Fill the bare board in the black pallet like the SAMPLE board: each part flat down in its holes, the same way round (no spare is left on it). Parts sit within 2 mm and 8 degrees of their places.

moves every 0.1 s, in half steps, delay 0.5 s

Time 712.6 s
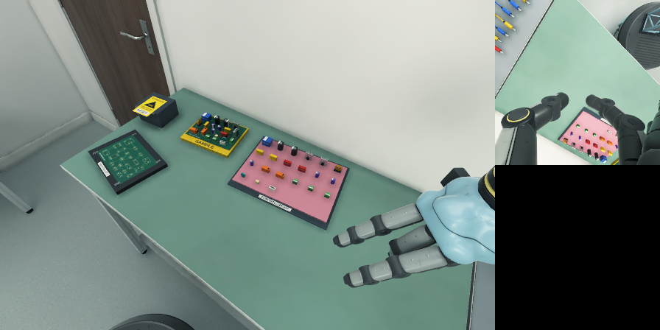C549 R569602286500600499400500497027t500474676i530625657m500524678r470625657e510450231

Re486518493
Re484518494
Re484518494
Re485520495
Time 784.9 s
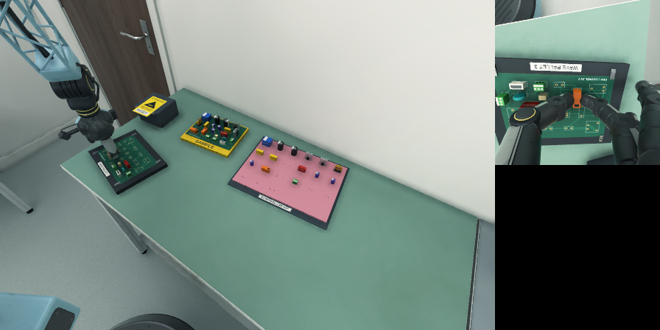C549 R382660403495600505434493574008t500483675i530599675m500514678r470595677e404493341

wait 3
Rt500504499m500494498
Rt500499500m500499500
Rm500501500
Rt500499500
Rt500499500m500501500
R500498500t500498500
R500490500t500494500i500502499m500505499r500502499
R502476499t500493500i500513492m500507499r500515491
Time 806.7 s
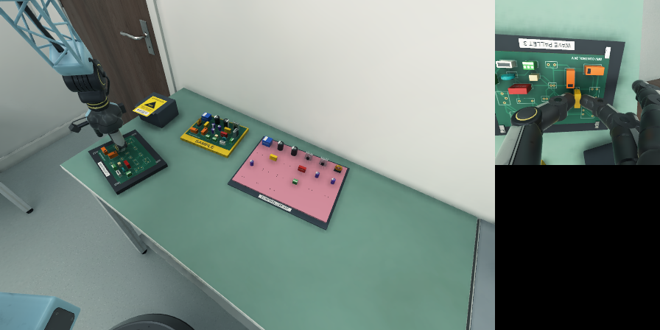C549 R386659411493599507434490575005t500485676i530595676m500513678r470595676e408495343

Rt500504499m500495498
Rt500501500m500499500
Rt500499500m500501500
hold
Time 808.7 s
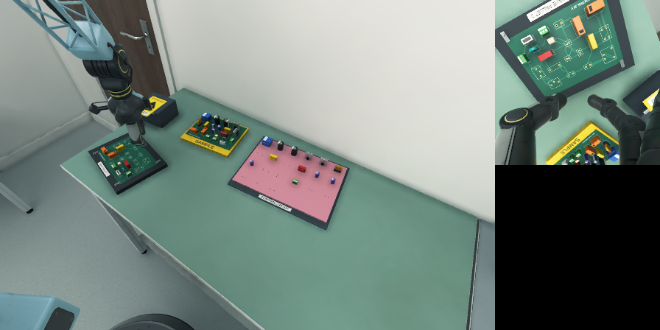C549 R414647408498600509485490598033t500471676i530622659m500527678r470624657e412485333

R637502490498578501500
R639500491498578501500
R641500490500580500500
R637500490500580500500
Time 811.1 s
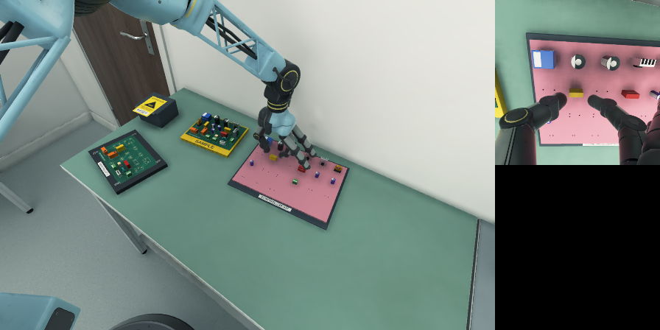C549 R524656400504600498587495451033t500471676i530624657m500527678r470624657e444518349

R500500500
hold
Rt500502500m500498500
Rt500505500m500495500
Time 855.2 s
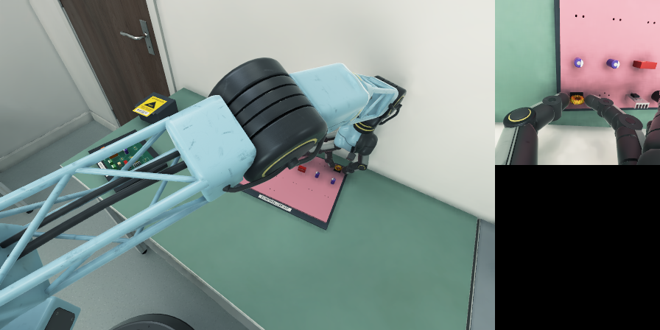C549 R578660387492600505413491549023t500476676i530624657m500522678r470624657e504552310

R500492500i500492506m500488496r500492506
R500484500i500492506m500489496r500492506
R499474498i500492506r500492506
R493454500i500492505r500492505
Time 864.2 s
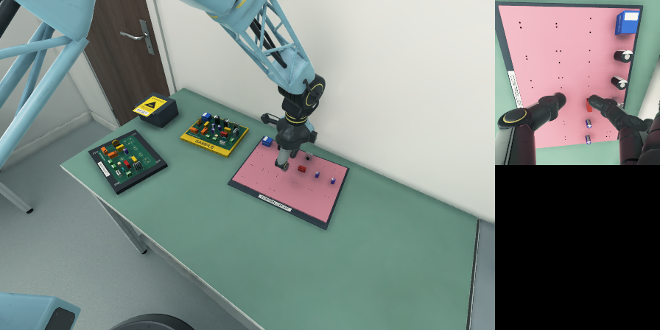C549 R538650384505600508560491579036t500469676i530625657m500528678r470620662e467503323

R501504502
Rr500508493
Rr500503497
hold
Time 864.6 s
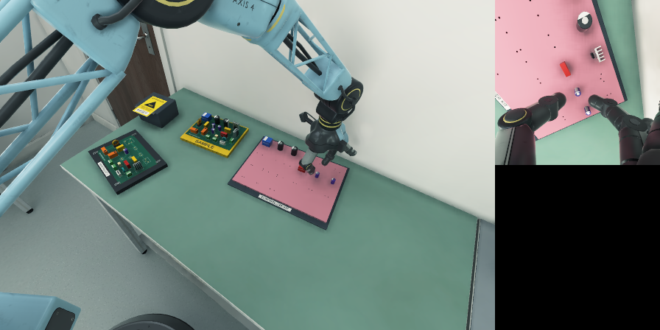C549 R558652380507600505585491552036t500469676i530625657m500528678r470618663e474514326

Rt500501500m500498500
R497502499500502500500t500505500m500495500
R497504499500504500500m500495500
R499512498500504500500t500505500m500495500
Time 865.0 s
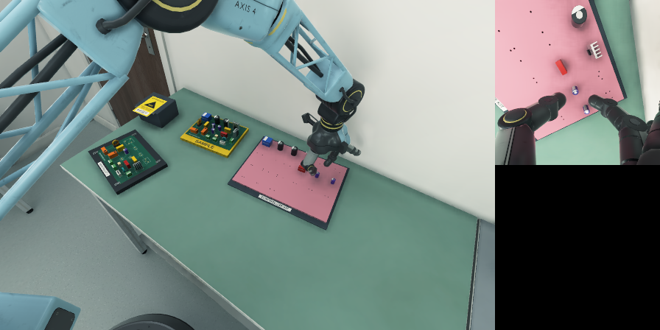C549 R559652380508600505586490551036t500469676i530625657m500528678r470625657e475515327

R500520500t500505500m500496500
R500524500t500502500i500499501m500497499r500499501
R500524500t500504499i500495504m500492498r500495504
R500520500t500502500i500500501m500499500r500501500
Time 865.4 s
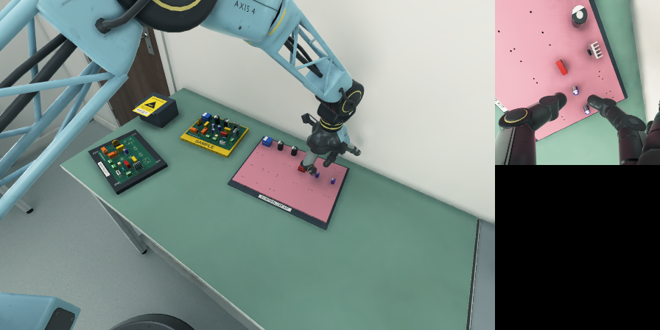C549 R559653380508600505586490550031t500472676i530625657m500525678r470625657e474515327

R500514500i500500501m500497499r500501500
Ri500503498m500503501r500503498
hold
hold
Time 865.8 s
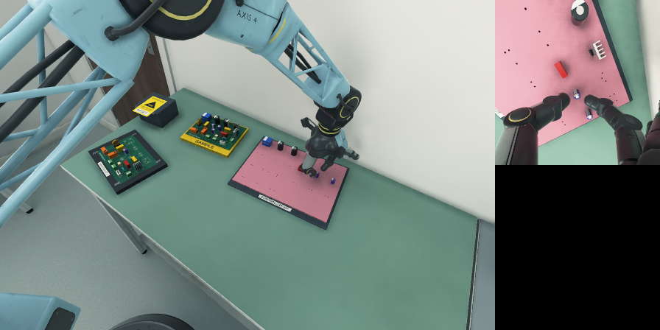C549 R559657380508600505587491549021t500476676i530624657m500521678r470624657e475518328

Rt500503500m500498500
Rt500504500m500496500
R500500500t500504500m500496500
Rt500504500m500496500
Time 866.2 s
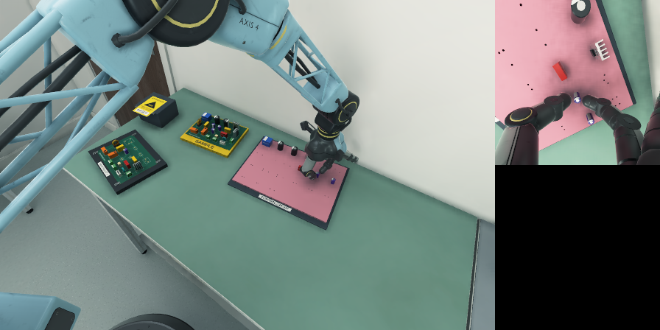C549 R559660380508600505587490549018t500478676i530624657m500519677r470625657e476520328

Rt500504500m500496500
Rt500499500m500499500
Rt500502499i500499501m500496498r500499501
Rt500505498i500496504m500491496r500496504
R500496500t500507497i500491507m500489495r500492507
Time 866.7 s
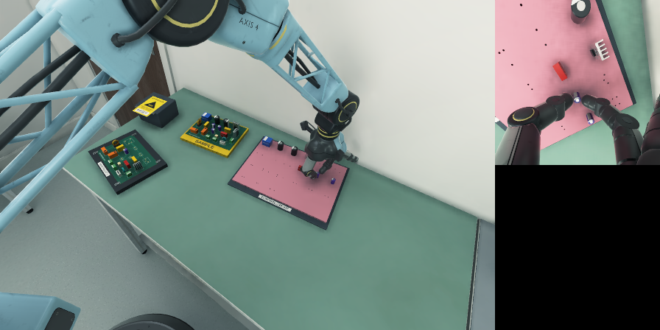C549 R559660380508600505587490549012t500481676i530625657m500516678r470625657e476519328

R500492500t500507497i500491507m500490496r500491507
R499484498i500492506r500492506
R497476499t500507498i500492506r500492506
R491456501500496500500i500492505r500492505
R481440503500490500500i500492505r500492505
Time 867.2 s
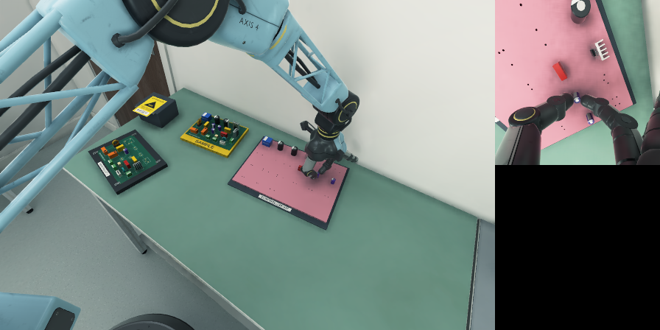C549 R559660380508600505587490549009t500482676i530624658m500514677r470624658e476520328

R452450507500476500500i500492505r500494504
R418474510498462501500i500492505r500493504
R390490514498448501500
R369496516500438500500
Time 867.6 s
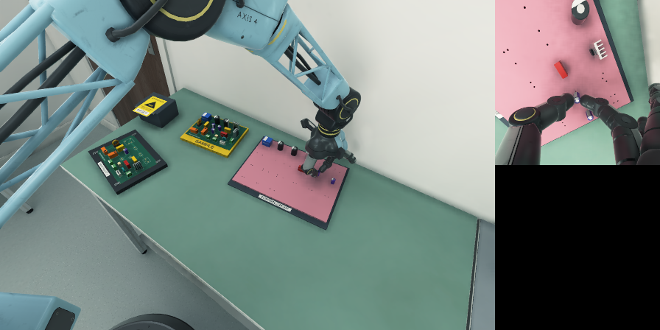C549 R559656380508600505587490549008t500483675i530613666m500514677r470613666e475517328

R362498516500434500500r500497501
R362498516498434501500
R363500517498434501500i500499500r500497501
R361500517499434503500r500496502
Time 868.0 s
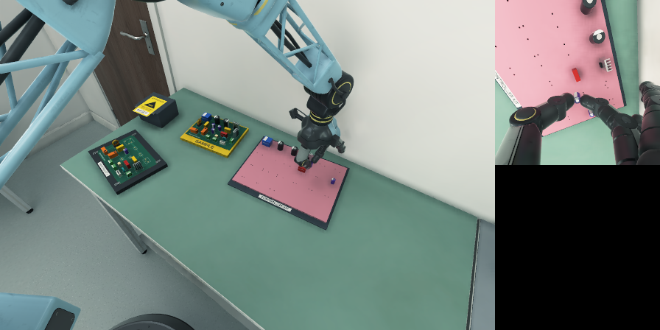C549 R548647381507600506577490563008t500483675i530603673m500514677r470605672e469506324

R361500517499434503500
R363500517499434503500i500497501
R363500517499434503500
R363498517498434501500
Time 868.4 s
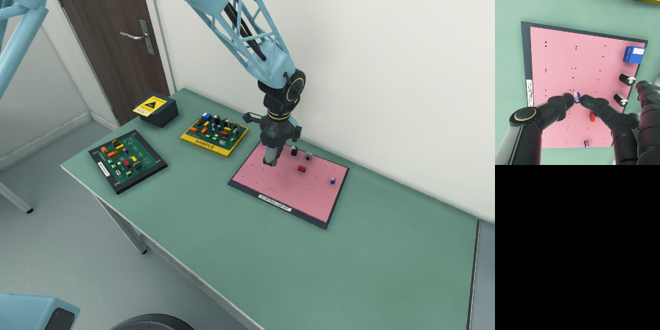C549 R519646385504600509538490592008t500483675i530600675m500514677r470599675e461495320

R362500516498434501500
R362500518499434503500
R362500518499434503500
R363498517501434502500
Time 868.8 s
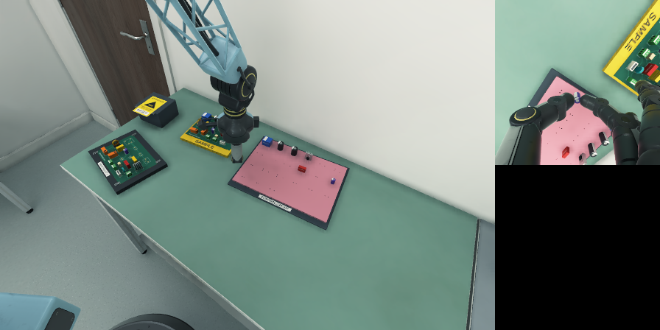C549 R488647388499600509488490599008t500483675i530598675m500514677r470595676e454488318

R362500518501434502500
R363500517498434501500
R363500517498434501500
R362502518501436502500
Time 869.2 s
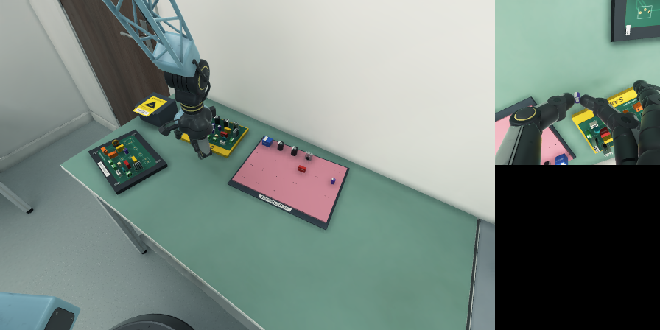C549 R458647392494600507441491580008t500483675i530596676m500514677r470595676e447485320

R366510518501438502500
R377522516498442501500
R405536512498454501500
R436544508501470502500
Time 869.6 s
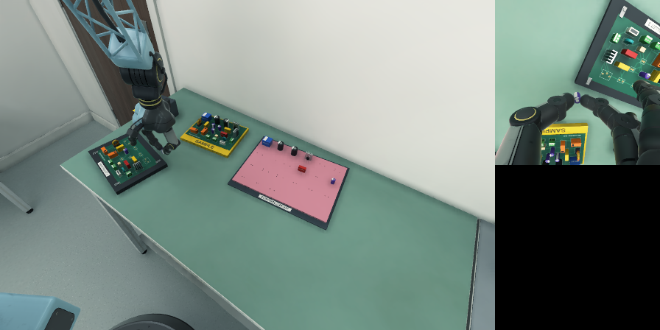C549 R427647396492600503409491540008t500483675i530596676m500514677r470595677e439485324

R469534504501486502500
R491520501501496502500
R499508498
hold
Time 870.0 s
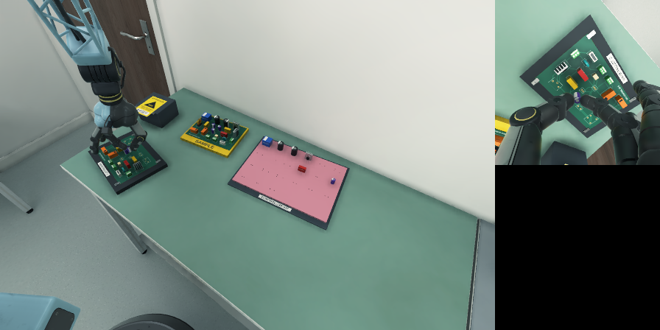C549 R398649399491600498401491494008t500483675i530596676m500514677r470595677e431490333

hold
hold
R500502500501504497500
R500504500501508497500
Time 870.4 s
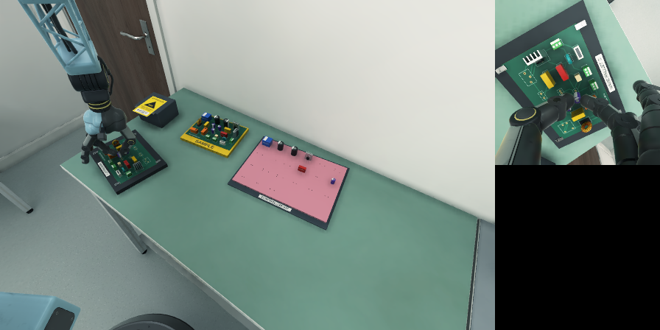C549 R390656400491600497403490479008t500483675i530596676m500514677r470595676e428496340

R500504500501506497500
R502506499
R500508500
R500506500
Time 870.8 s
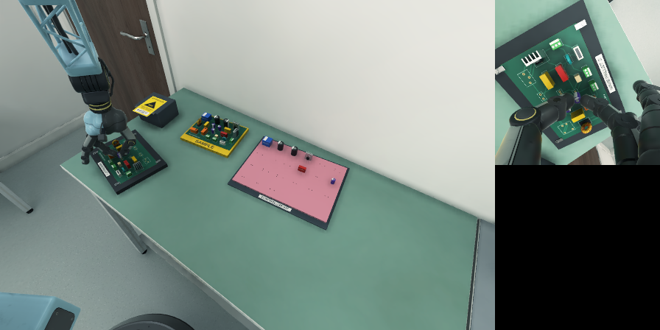C549 R390657400491600497403490480008t500483675i530596676m500514677r470595677e428496340

R500506500t500507497i500499501m500491497
R499506498
hold
hold
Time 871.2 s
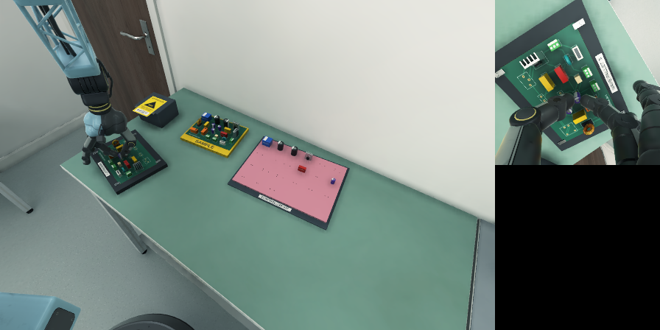C549 R390658400492600498402492483008t500483675i530596676m500514677r470595677e425496340

Rt500505498m500493498
Rt500502499m500497499
Rt500499500m500500499
Rm500501500
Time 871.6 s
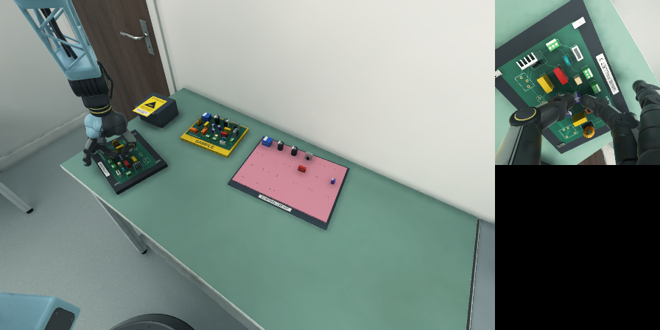C549 R390659400492600498402492483008t500484675i530595676m500514677r470595677e425497341

Rt500499500
R500498500t500499500m500501500
R500490500t500497500m500503500
R503478501t500495500m500505500
R511462498500504500500t500496500i500506497m500504500r500505497
R524456496500508500500t500497500i500516491r500517491
R561468491500518500500i500521487r500517490
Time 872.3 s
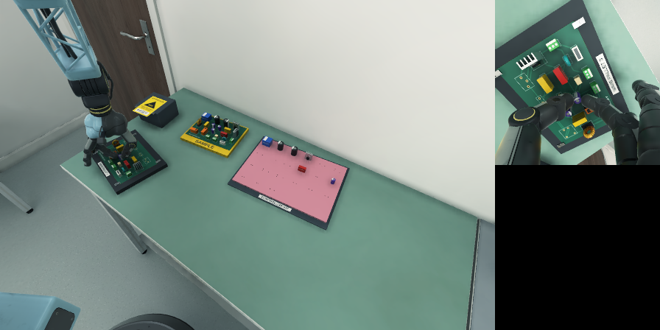C549 R390659400492600498402492483011t500482675i530595677m500516678r470595677e425497341

R597488487500530500500t500499500i500520486r500516490
R627498482500540500500i500514489r500513490
R639500479499544498500i500509493m500501500r500511491
R645500477499546498500t500499500i500505496r500508493
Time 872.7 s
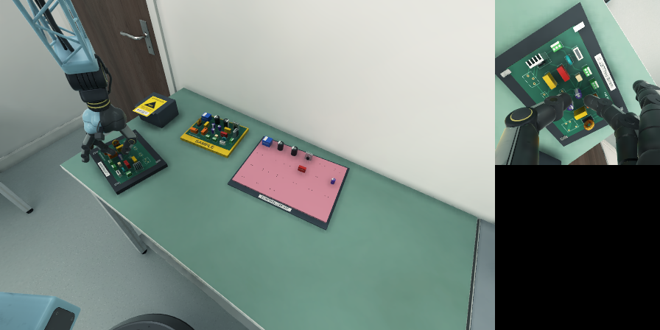C549 R391653400492600498401492485020t500478675i530598675m500521678r470598675e426494338

R645500477500546500500
R648500478500546500500
R646500479499546498500i500501499
R645500477499544498500
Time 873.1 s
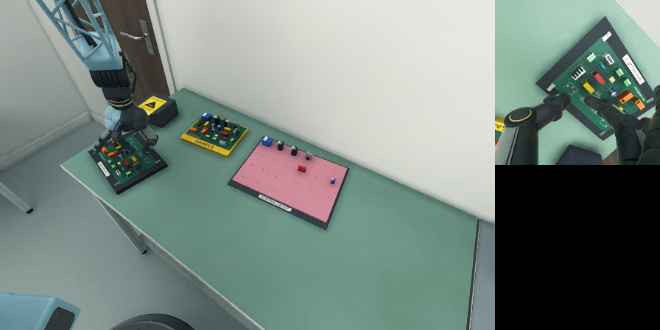C549 R414650397493600500401493509021t500477675i530621660m500521678r470618662e434489331

R643500478499544498500
R645500477499546498500
R646500479501546497500
R643500478501546497500
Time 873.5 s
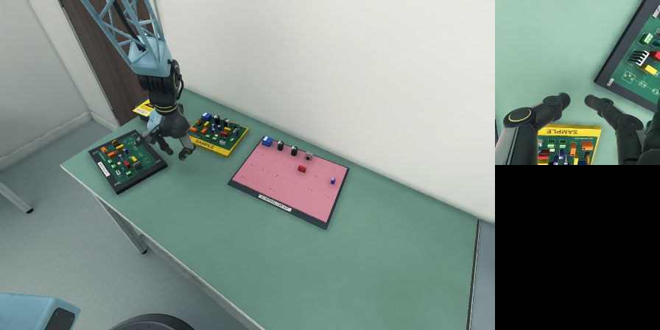C549 R446650392493600502410493543023t500476675i530624657m500522678r470624657e447488323

R645500477499546498500
R645500477499544498500
R645502477499544498500
R643500478499546498500
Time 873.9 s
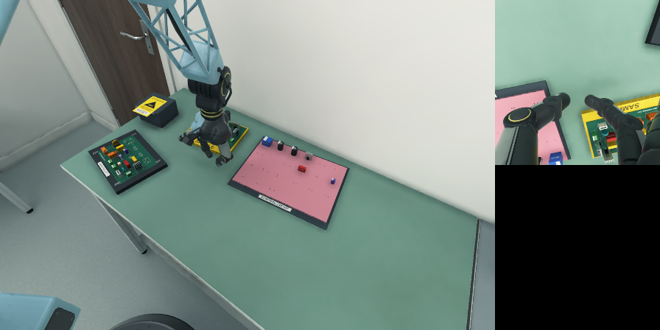C549 R478650387495600504431493572023t500476675i530625657m500522678r470624657e458490317

R644500480499546498500
R644500480501546497500
R645500477501546497500
R641500478499544498500
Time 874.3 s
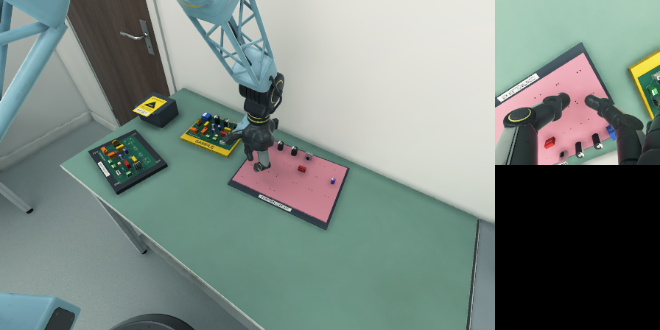C549 R510650383497600505459494591023t500476675i530625657m500522678r470624657e469495313

R633502481499540498500
R604508485501532497500
R572510489501522497500
R536508496501512497500
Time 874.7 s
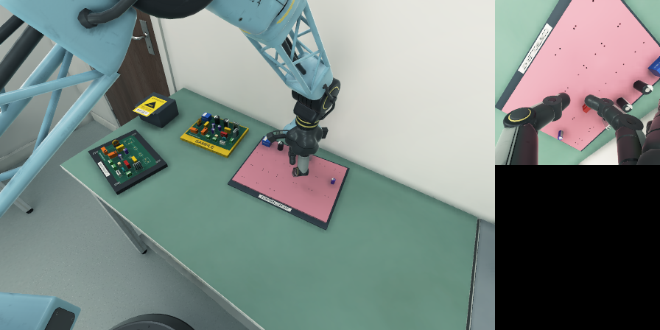C549 R542650378499600505494495600023t500476675i530625657m500522678r470624657e479505312

R512506500
hold
hold
hold
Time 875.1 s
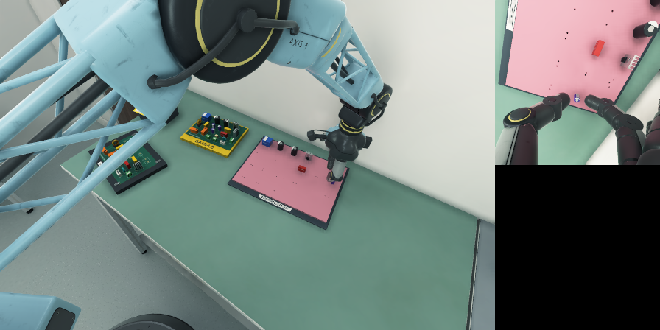C549 R566651374500600504520496598023t500476675i530625657m500522678r470624657e489519312

R500512500
R500524500500498500500
R500532500
R500530500
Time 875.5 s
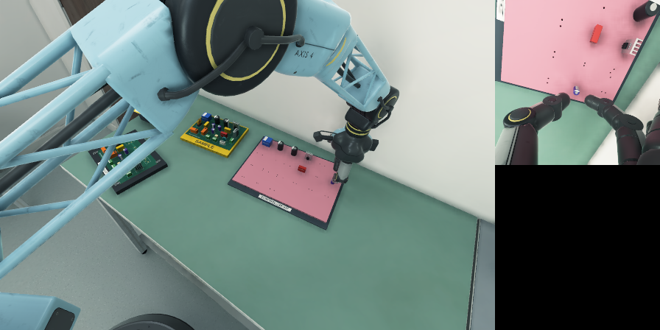C549 R571652374501600504525496597023t500476675i530625657m500522678r470624657e491522313

R500522500
R500514500
hold
hold
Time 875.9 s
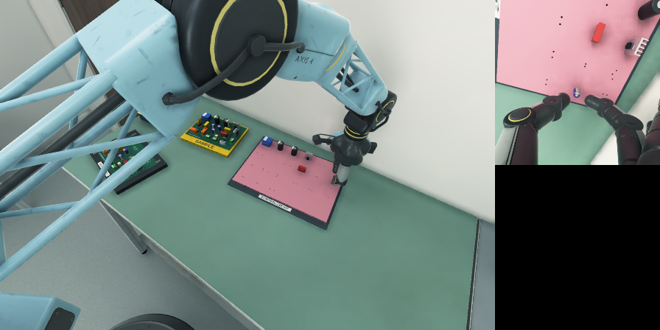C549 R571656374501600504524496597023t500476675i530625657m500522678r470624657e492524313

hold
Rt500503500m500498500
Rt500504500m500496500
hold
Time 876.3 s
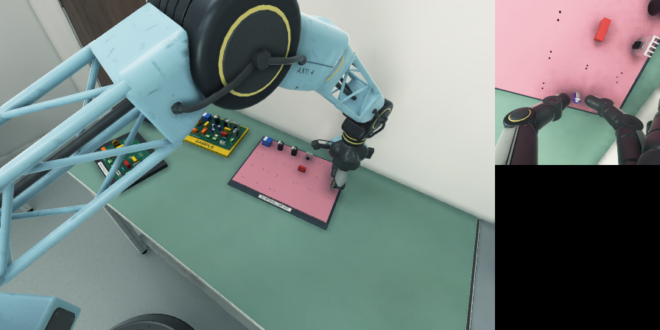C549 R571660374501600504524496597023t500476675i530625657m500522678r470624657e493527314

Rt500504500m500496500
Rt500504500m500496500
Rt500504500m500496500
Rt500504500m500496500
Rt500499500m500499500
R498490501t500502499i500498502m500496498r500499501
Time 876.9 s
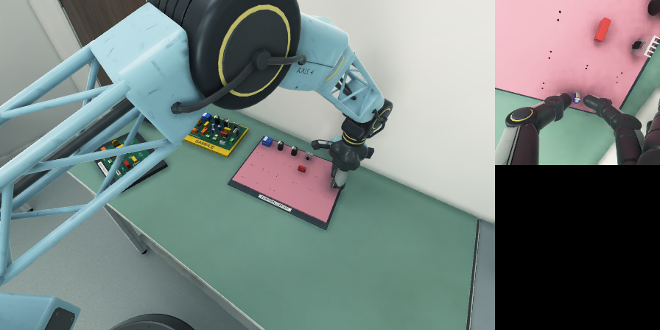C549 R571660374501600504524496597017t500479675i530625657m500519678r470624657e493527314

R497478499t500505498i500493506m500491496r500494505
R491460501t500507497i500493506m500489495r500493506
R481452503500502500500i500492506m500491496r500492506
R449462509500504500500t500507498i500492506m500491497r500492506
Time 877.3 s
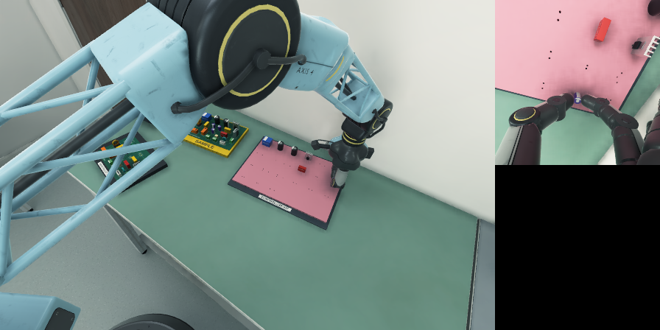C549 R571660374501600504524496597010t500483676i530625657m500516678r470624657e493527314

R416482514498504501500i500492506r500492506
R386494519498506501500i500492505r500492505
R368498521500508500500i500492505m500490496r500492505
R361498521500508500500i500492505r500492505
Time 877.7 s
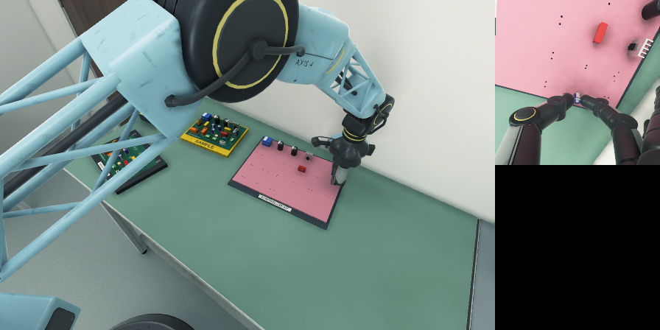C549 R570656374501600504524496597008t500483675i530620661m500514677r470620661e491523313

R360498524498508501500i500492505r500492505
R360500524498508501500i500492504r500492504
R360500524499506503500
R362498523499506503500r500495502
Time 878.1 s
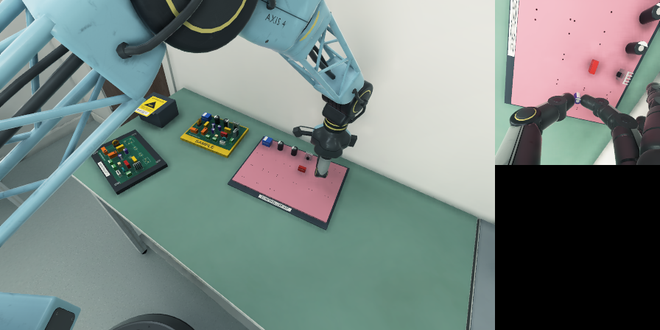C549 R553651377501600504528496596008t500484675i530610668m500514677r470610668e482511315

R362498523498508501500i500496501r500496502
R359500522498508501500
R359500522500508500500
R362500523501508502500
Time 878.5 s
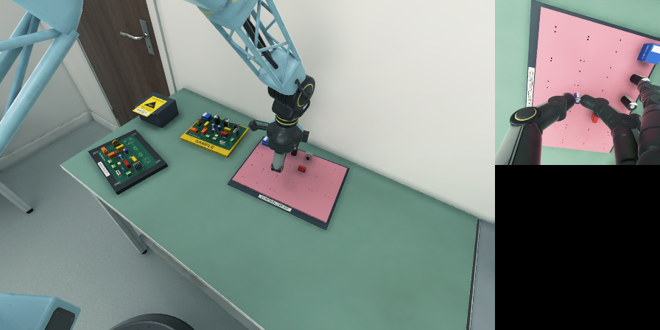C549 R523651382502600504534495594008t500484675i530600674m500514677r470600674e465499320

R360500524499506503500
R360498524498506501500
R360500524498508501500
R361500521498508501500
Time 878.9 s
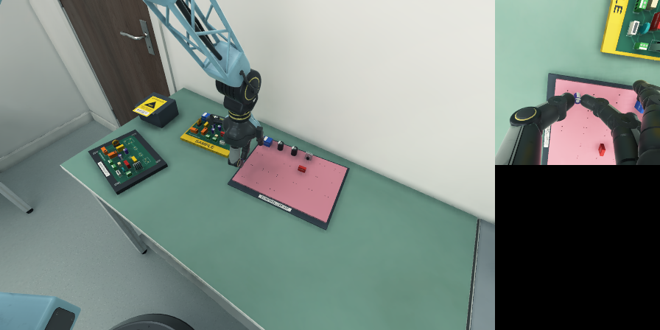C549 R492650386502600504539496592008t500484675i530595676m500514677r470595676e448491325

R362500523501508502500
R362498523501508502500
R362498523500506500500
R362500523498506501500
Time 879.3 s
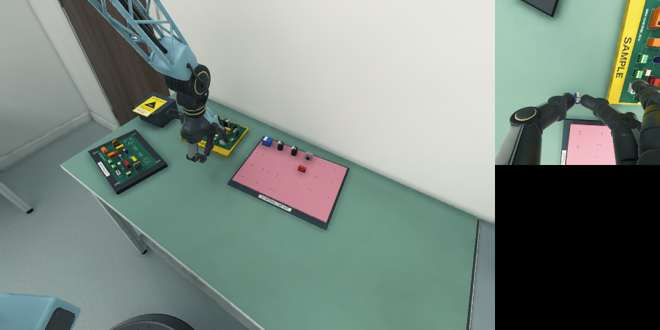C549 R465650391502600504544495590008t500484675i530594676m500514677r470594677e430486330

R367502519498506501500
R392506518500506500500
R421510513501504502500
R455522508501502502500
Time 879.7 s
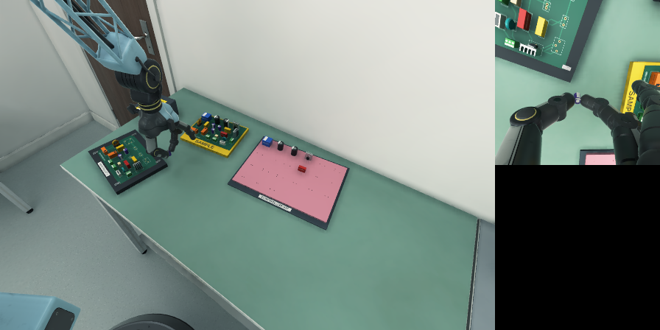C549 R431650396501600504550495586008t500484675i530594676m500514677r470594677e410485333

R482532502
R496528501
R500516500
hold
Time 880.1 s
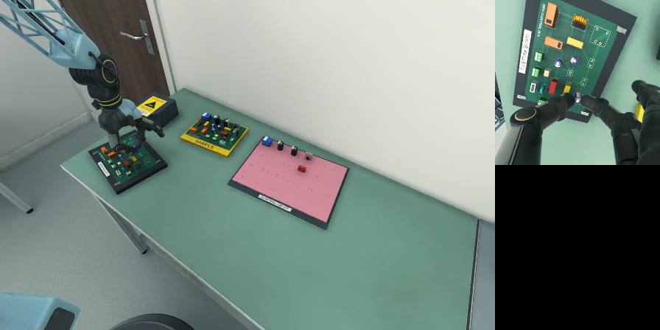C549 R403651401502600504554496584008t500484675i530594676m500514677r470594677e391486335

hold
R500500500
hold
hold
